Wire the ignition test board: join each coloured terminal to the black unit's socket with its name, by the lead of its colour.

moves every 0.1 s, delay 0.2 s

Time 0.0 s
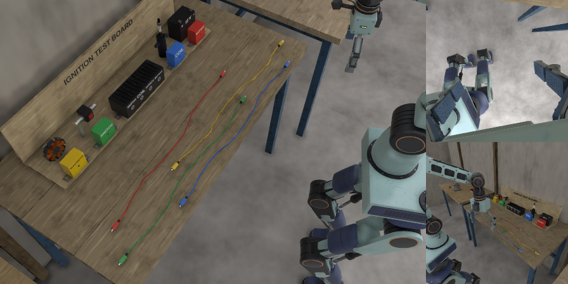C556 R606742492500600500518500598138e645647418

hold
B503501497
B512504490
B525507480
B537510470
B546512461
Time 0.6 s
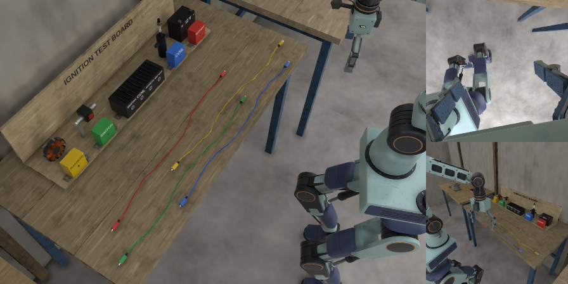C556 R604742492500600500520500598138e643647417

B553514455
B558515452
B561516450
B560516450
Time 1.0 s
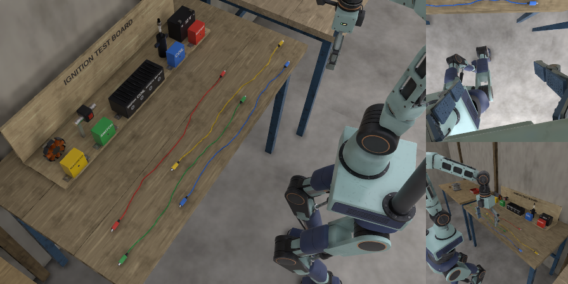C556 R594742494500600500530500595138e624647416

B558515451
B552513456
B545512462
B534510471
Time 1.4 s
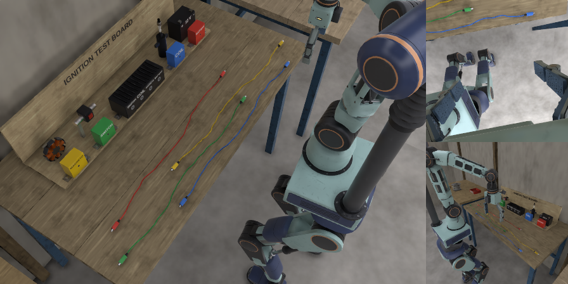C556 R577742500500600500546500589138e597647417

B523507480
B512503490
hold
hold
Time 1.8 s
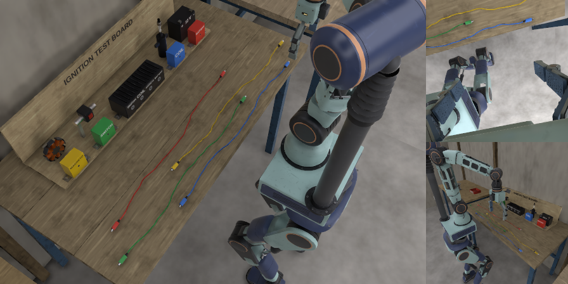C556 R570742504501600500553500585138e581647420

hold
hold
hold
hold
R500500500500500500494
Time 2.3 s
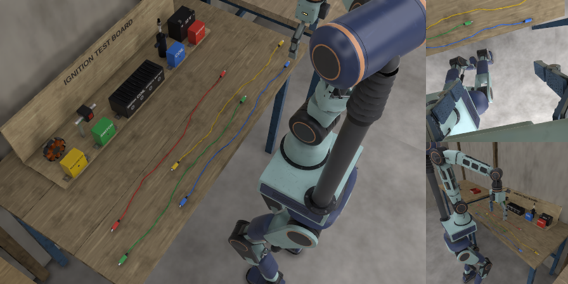C556 R570742504500600500553500585138e580647420

hold
hold
hold
hold
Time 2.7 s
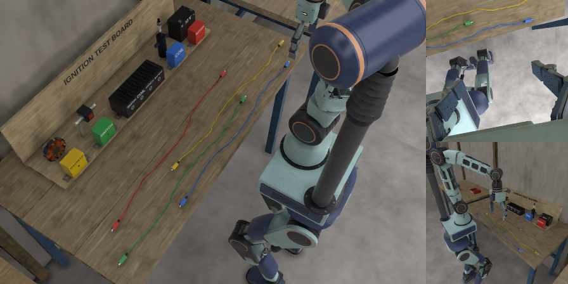C556 R570742504500600500553500585132e580647420

hold
R493506503500505501492
R485512507501510501478
R479518511501514501500
R475521512501517502470
R473522513502519502500
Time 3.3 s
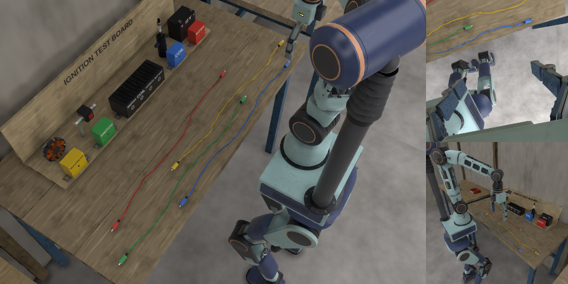C556 R567744506500600501559500580126e578647422

R473522513503519502481
R473523513503519502500
R472523514502519502477
R472523514502519502500
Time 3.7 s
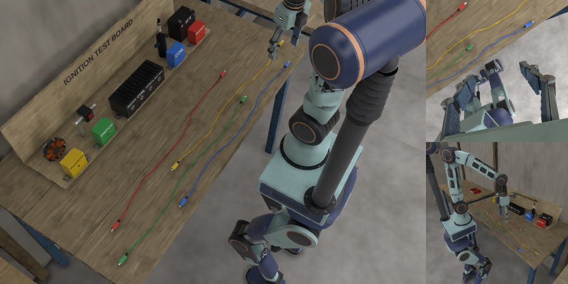C556 R556754511498600503579500561090e568646430

R473523513503519501478
R473523513503519501500
R472523514503519501478
R472523514503519501500
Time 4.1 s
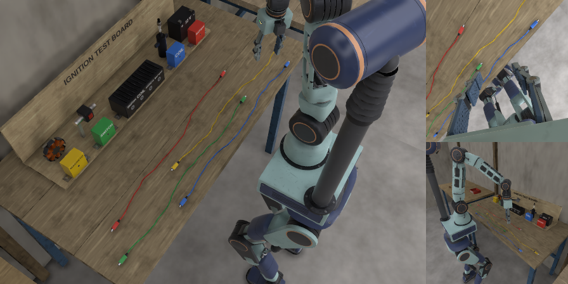C556 R544764517498600507593499536061e556648438

R472523513503519501482
R473523513504519501500
R474523513504519501500
R474524513503519500500
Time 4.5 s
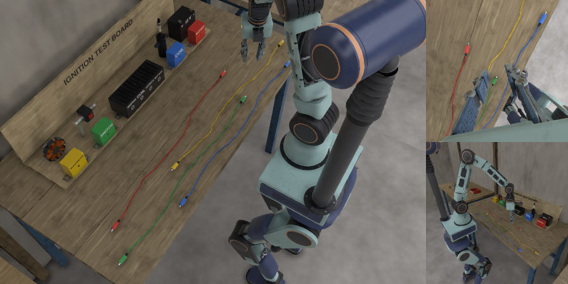C556 R532775523500599511600499507033e543653446

R473525513503519500500
R474526512503519500500
R476525512503519500500
R478524512502518500500
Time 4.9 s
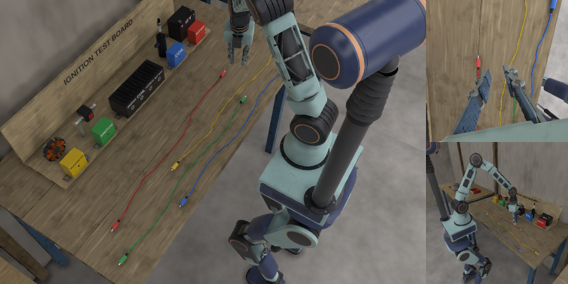C556 R520785529504599515598499478030e528660451

R480523510502516499500
R485517507502512499500
R489512504502508500500
R495506502501504501500
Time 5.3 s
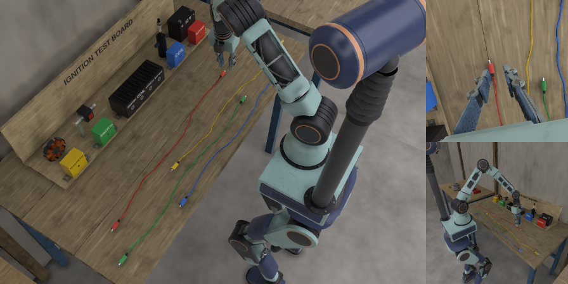C556 R510796535510598517588499452030e513672455

Re496503499
hold
R500500500
R500501500500500500494
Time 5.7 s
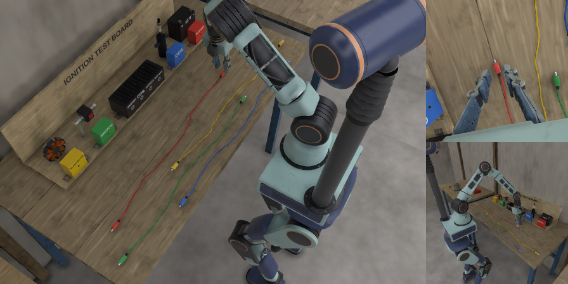C556 R507800536511598517584500445030e508676455

R500506500500498500500
R499513500500496500500
R499517500500495500500
R500517500501494500500
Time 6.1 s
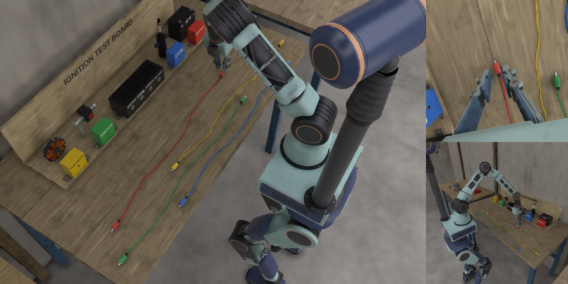C556 R507801536511598517584500446024e508677456

R499515500
R500512500500499500500
R500509500
R500506500
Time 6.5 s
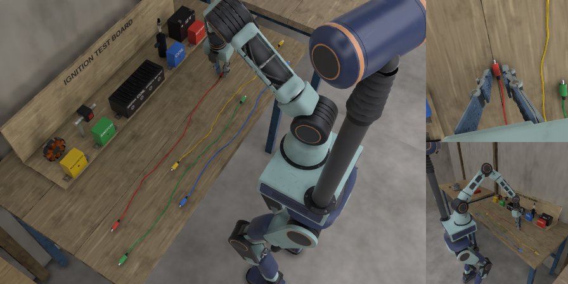C556 R507808536510598519588500453024e507679459

R499503500
hold
R499503500500500500490
R499503500500500500490
R499503500500500500490
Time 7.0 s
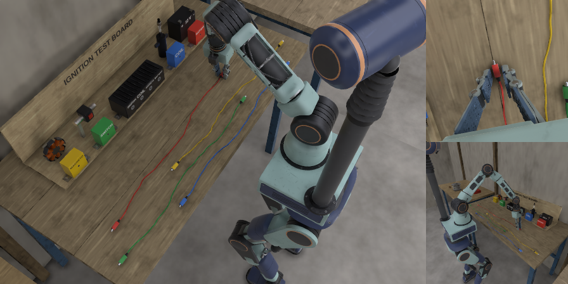C556 R507810536510598518588500453024e507680460

R499503500500500500482
hold
hold
hold
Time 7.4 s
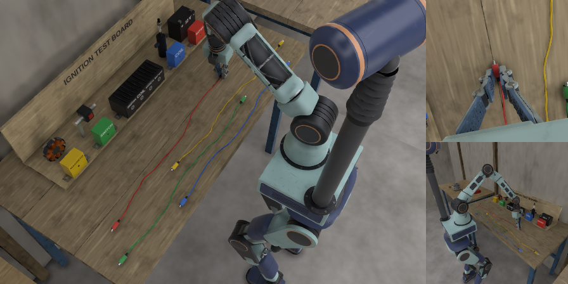C556 R507810536510598518588500453013e506681460

hold
hold
hold
R500492503500498500500
R500481507500495500500
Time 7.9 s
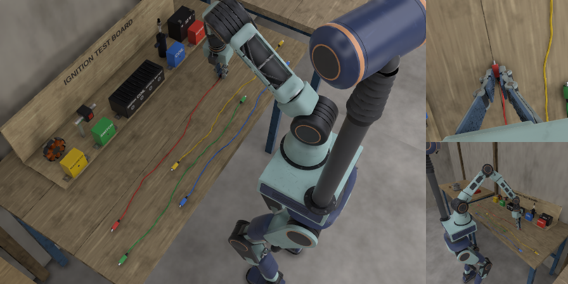C556 R507810536510598518588500452012e506681460

R500477509500490500500
R500480509500485500500
R500482510500482500500
R499483512500481500500
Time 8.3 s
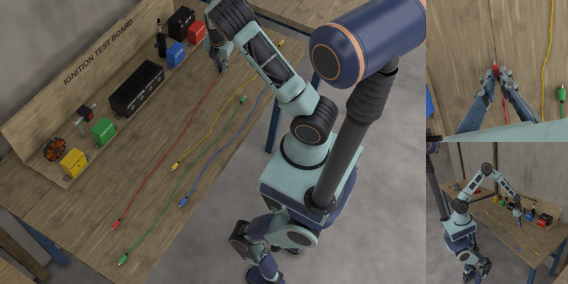C556 R507804538509598519592500460012e510677459

R499485515500481500500
R499487517500480500500
R500491518500480501500
R500493520500481501500
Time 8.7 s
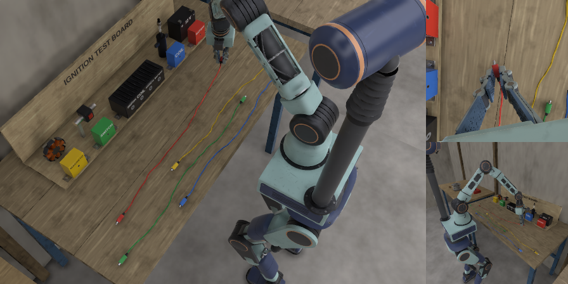C556 R507796543503598521599500487012e517672462

R499496521500481500500
R499499521500481500500
R499502521501481500500
R498502521501480501500
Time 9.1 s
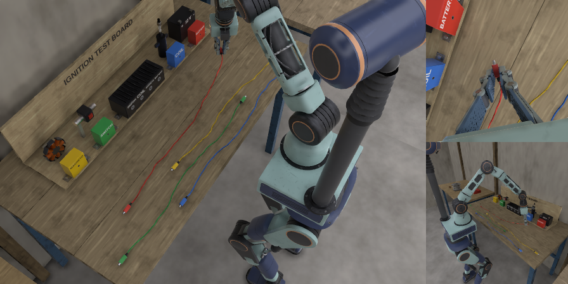C556 R506793552497598520599500517012e524672469

R497503520500481501500
R496504520500481501500
R494505519500481500500
R493506518501480500500
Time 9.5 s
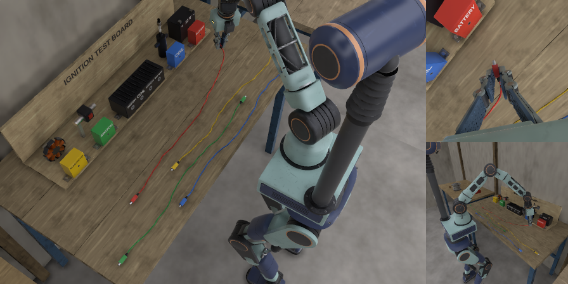C556 R506794561491598518589500545012e530675478

R491507517501481500500
R488507515500481501500
R487507512500482501500
R487508510501484500500
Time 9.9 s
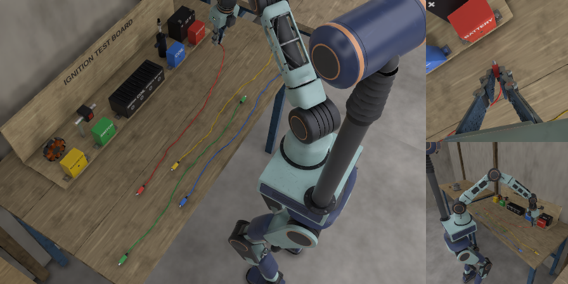C556 R503797568487598515575500567012e533682487

R487507508501489500500
R489507507501495500500
R494504504
hold
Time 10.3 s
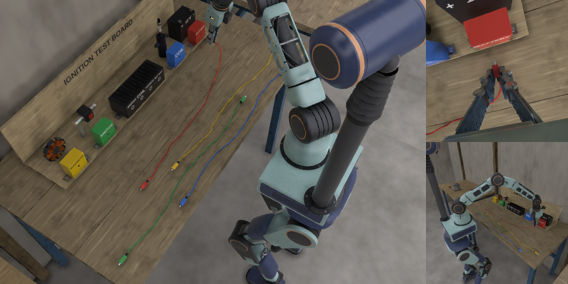C556 R497800574483598511554500584012e534689493

R500499500500500500500
R500500500
hold
hold
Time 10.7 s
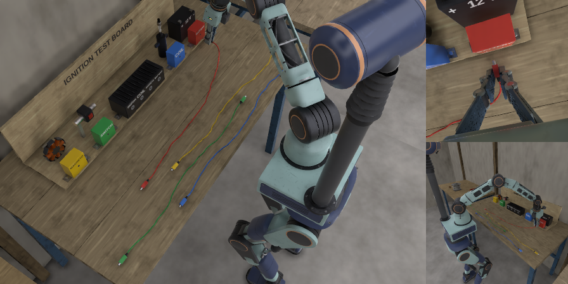C556 R495801575483598512553499585012e533691493

R499500502
R498499504500500501500
R498499505
R498500505500500501500
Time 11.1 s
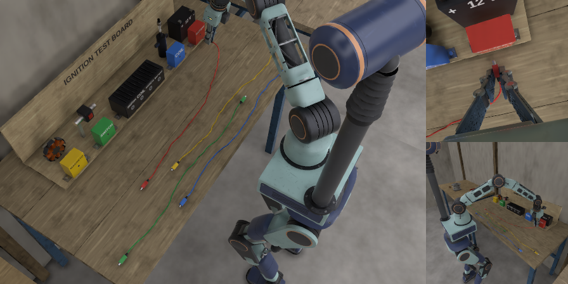C556 R495801575483598512553499585012e533691494

R498500505
R498499504
R498499505501500501500
R498500505
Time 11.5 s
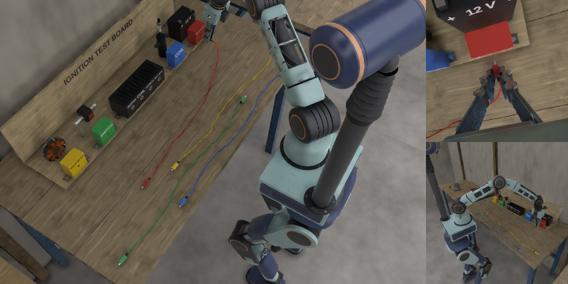C556 R494801577481598511553500585012e534693495

R497500504
R495500503
R495499503
R495499503
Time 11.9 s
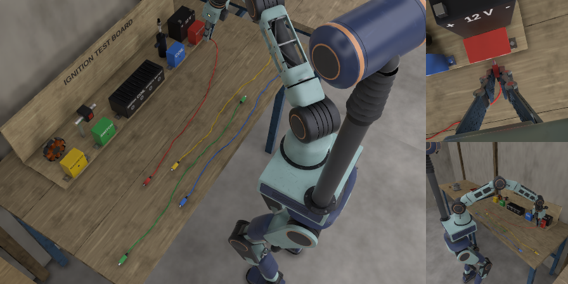C556 R493801579481597512553500585012e534695496

R494499504
R493499504
R492499505
R491499506
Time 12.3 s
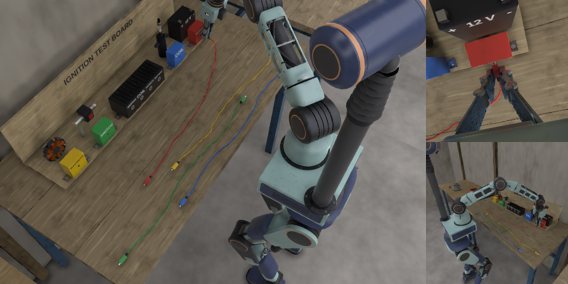C556 R492801580481598511553500585012e533697496

R489499507
R488499508
R487499508
R487499508
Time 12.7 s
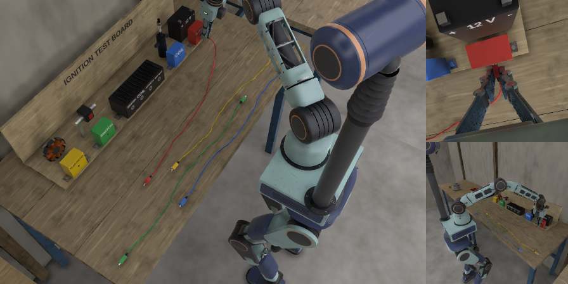C556 R491800581482598511553501585012e532699497

R499502501500500500500
hold
hold
hold
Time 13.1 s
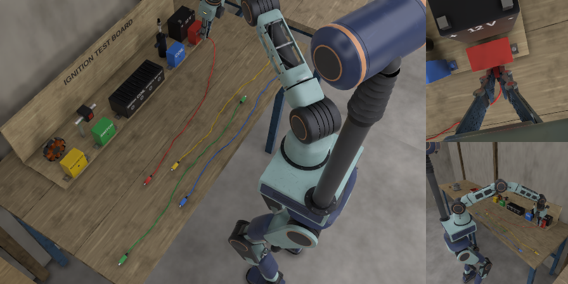C556 R491800581483598510553501585012e531700497

hold
hold
R500502500
R501502500
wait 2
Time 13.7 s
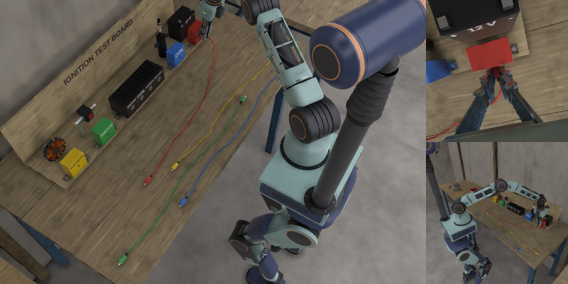C556 R491800581483598510553501585012e531700497

hold
R501502499500500500518
hold
R501501500
hold
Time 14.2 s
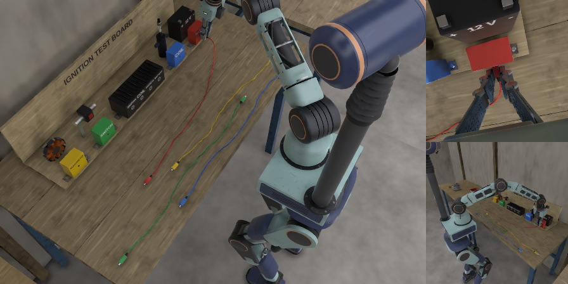C556 R491801581483598510553501585017e532699497

hold
hold
R501493499
R503480497
R502470489500496500500
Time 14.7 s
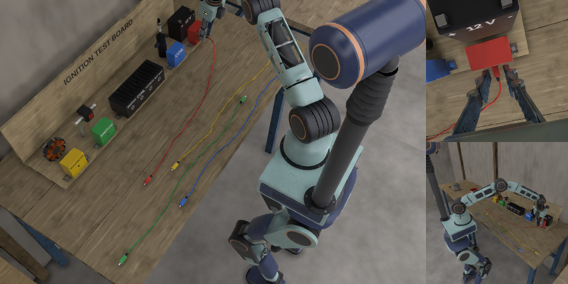C556 R491801581482598510553501585030e532699497

R498467475500491500500
R493475461500487499500
R489489453500486499500
R485499448499486500500
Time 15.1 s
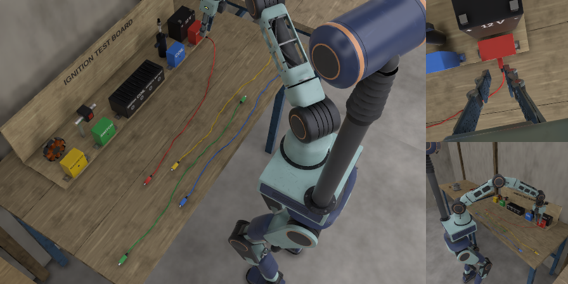C556 R491790575482598509547501588030e534689492

R485501447499486500500
R485500446499485500500
R484501445499485499500
R484501446499485499500
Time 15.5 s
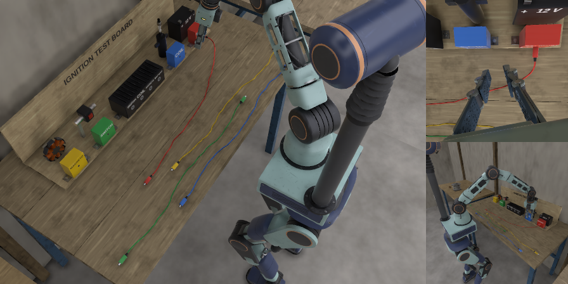C556 R485787554480598506528500596030e534676481

R485501448499486500500
R485501447500486500500
R485501447500486500500
R484501446499485500500
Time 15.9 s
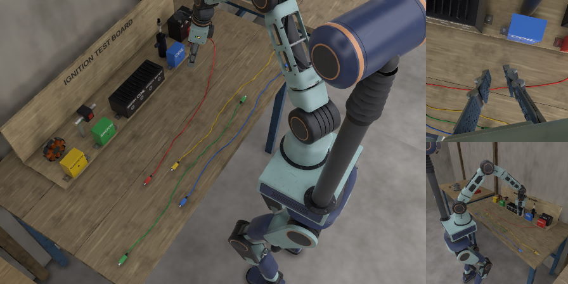C556 R479787533480598501508500600030e535668472

R485501447499486500500
R485501448499486500500
R485500446499485500500
R485501447500486500500
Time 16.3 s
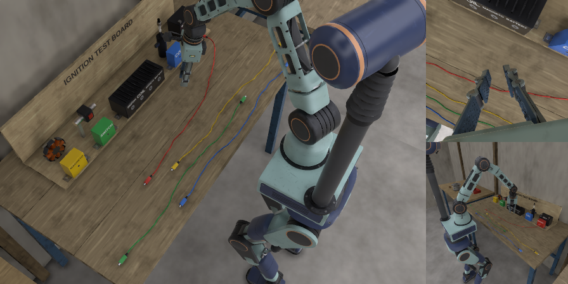C556 R471788507480598497484500599030e534662463

R485501447500486500500
R485501447499486500500
R484500446499485500500
R485501447499486500500
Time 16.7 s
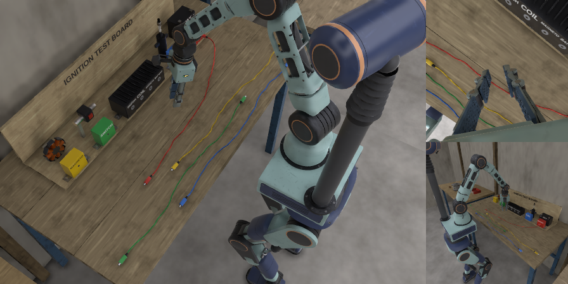C556 R465788486481598493466500594030e533660456

R485501447500486500500
R485502446500485500500
R485503446499486500500
R485506448499486500500
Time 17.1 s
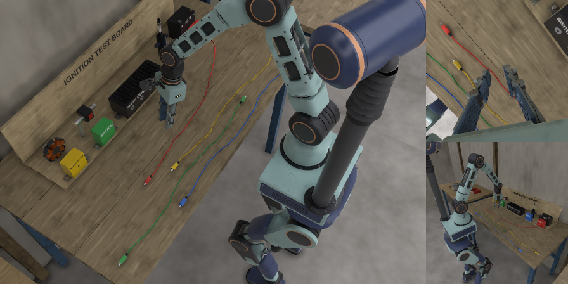C556 R458789460483598489444500583030e529659450

R486509449500486500500e481507486
R487513451500486500500e479509486
R488518457499487500500e478512490
R490518467499490501500e480512494
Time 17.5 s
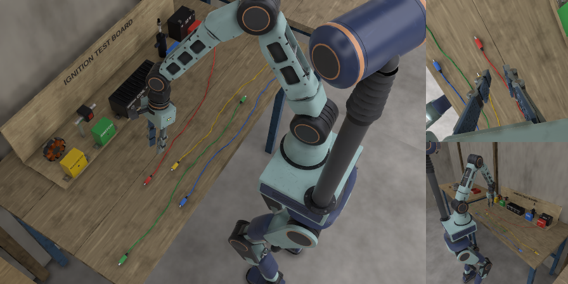C556 R452791440486598486429500570030e522661444

R493515476499493501500
R497509486500495500500
R499504495500498500500
hold
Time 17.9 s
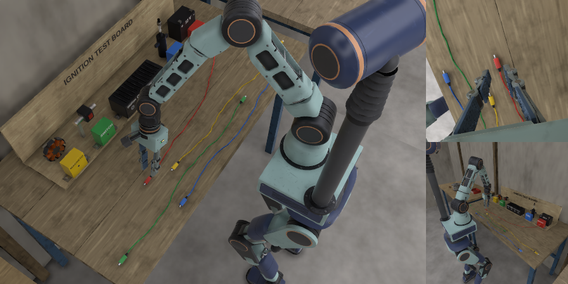C556 R446799421489598483417501556030e514666440

hold
hold
hold
R499507500500499501494
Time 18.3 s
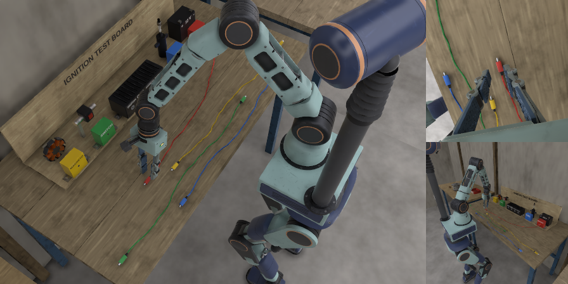C556 R446800420490598483416501554030e513666440

R498514501500498501500
R498517501500498500500
R498516502499498500500
R499514501
